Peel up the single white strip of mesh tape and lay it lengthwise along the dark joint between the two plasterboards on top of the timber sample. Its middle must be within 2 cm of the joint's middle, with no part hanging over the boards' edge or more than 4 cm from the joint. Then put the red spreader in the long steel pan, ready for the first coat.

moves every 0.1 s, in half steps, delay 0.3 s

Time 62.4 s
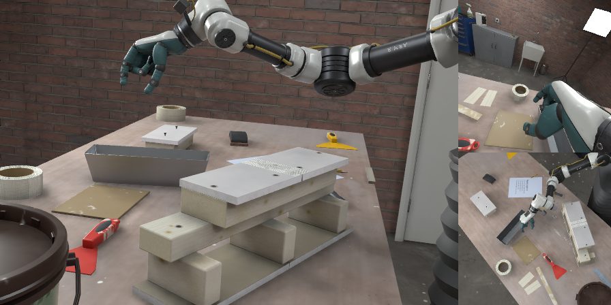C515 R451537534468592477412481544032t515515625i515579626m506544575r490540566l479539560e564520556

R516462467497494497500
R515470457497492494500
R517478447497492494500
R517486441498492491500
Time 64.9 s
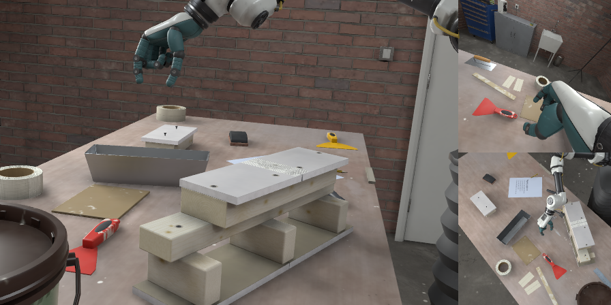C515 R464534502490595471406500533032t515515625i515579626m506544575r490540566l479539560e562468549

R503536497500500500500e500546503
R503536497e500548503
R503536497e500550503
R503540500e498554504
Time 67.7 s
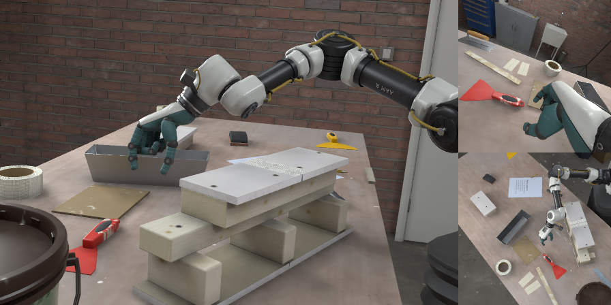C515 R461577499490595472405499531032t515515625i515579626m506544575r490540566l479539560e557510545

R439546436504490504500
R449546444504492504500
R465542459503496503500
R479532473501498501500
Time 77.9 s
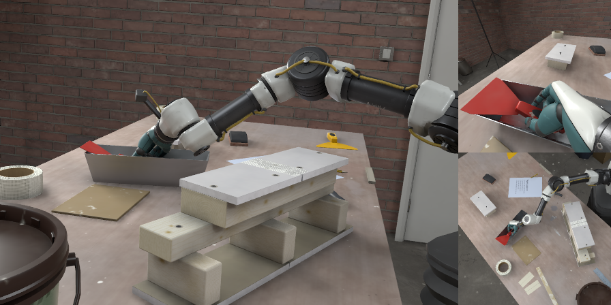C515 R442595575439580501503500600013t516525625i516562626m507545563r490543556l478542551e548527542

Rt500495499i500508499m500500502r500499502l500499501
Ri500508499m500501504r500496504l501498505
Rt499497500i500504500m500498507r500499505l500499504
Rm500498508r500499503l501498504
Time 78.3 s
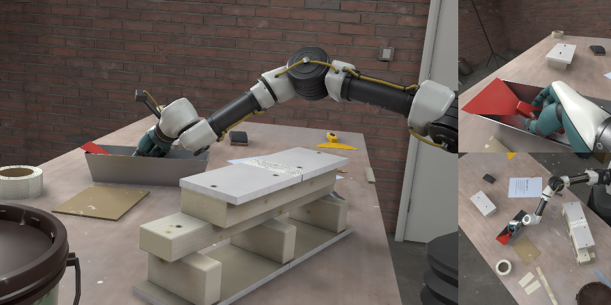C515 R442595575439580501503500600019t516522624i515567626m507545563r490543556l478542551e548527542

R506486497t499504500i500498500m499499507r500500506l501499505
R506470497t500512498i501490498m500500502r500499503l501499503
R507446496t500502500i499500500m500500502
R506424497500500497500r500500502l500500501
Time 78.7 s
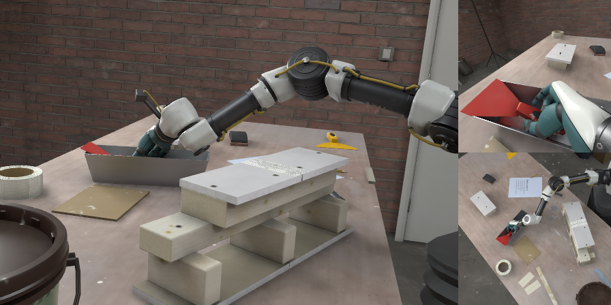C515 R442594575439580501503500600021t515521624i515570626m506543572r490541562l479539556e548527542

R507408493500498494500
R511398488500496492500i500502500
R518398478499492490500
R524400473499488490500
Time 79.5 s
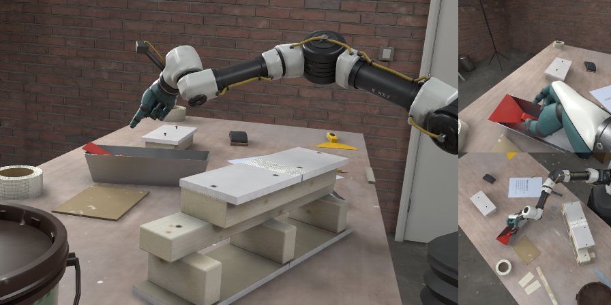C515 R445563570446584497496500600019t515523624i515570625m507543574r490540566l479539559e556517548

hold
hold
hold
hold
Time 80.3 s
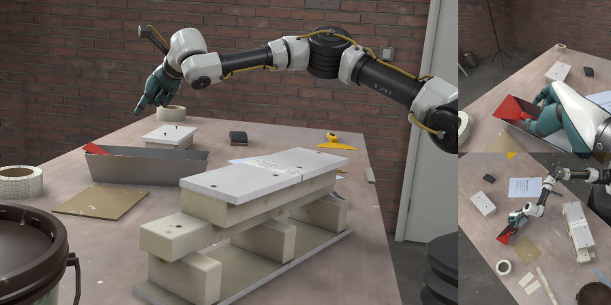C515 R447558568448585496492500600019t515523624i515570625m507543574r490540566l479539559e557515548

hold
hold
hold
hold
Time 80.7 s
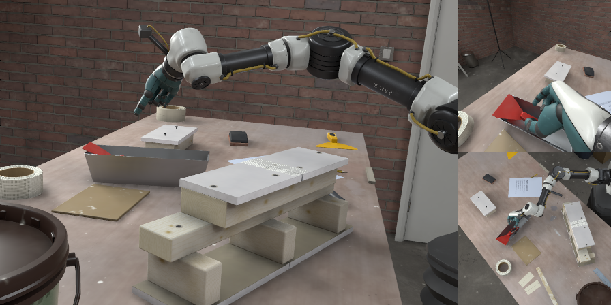C515 R447558568448585496492500600019t515523624i515570625m507543574r490540566l479539559e557515548

done
